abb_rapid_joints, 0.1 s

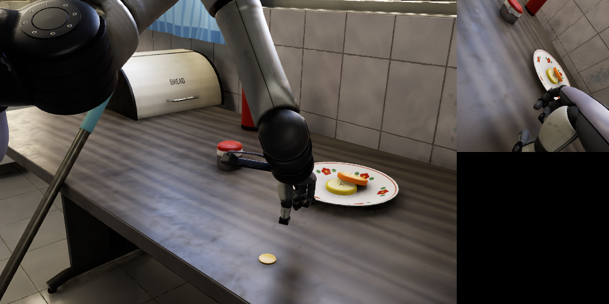R joints 125 26 -58 130 -50 60 35, 247 -454 794, 0 0 -100, 88 -48 0, 24, tips 13 14 90, 13 65 92, 5 36 62, -9 34 55. Torso joints 715. Camera -427 -320 1156, 94 -4 -34, -4 -100 1
MoveAbsJ [124.5,25.6,-57.9,129.6,-50.1,60.3,35.0], vmax, fine, tool0;
g_MoveTo 23.5;
Set_thumb [13.1,14.3,90.4];
Set_index [13.3,64.6,91.7];
Set_middle [4.9,36.3,62.2];
Set_ring [-8.7,33.9,55.4];
Set_torso [714.6];

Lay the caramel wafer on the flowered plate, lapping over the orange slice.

MoveAbsJ [122.6,29.7,-60.3,137.9,-50.4,70.7,24.4], vmax, fine, tool0;
g_MoveTo 24.0;
Set_thumb [13.0,14.1,90.5];
Set_index [13.6,65.2,91.7];
Set_middle [4.9,36.1,62.2];
Set_ring [-8.7,33.9,55.6];
